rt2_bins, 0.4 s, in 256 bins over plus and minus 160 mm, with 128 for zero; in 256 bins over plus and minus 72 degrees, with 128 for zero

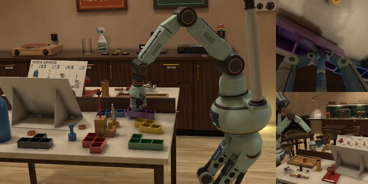R 509 28 898, 10 -18 -98, 96 -23 14, 0, tips 0 -14 145, 5 0 146, -4 0 146. Base. Camera 629 1776 1493, -8 -96 -27, -100 9 -4

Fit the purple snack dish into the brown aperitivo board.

0 121 115 198 138 126 101 211 128 128 128 128 128 128 128 128 128 128 128 128
